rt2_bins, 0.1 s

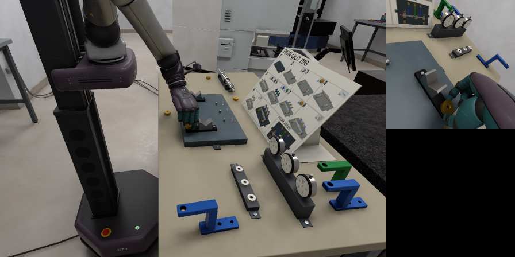R 321 -248 911, 2 1 -100, 38 -92 0, 10, tips 9 28 124, 18 63 126, 7 43 70, -10 41 63, -22 40 57. Base. Camera 197 -904 1331, 17 82 -55, 98 -18 4

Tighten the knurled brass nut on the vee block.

0 128 128 128 128 128 128 255 126 124 129 126 133 130 128 128 128 128 128 128 128 128 128 128 128 128
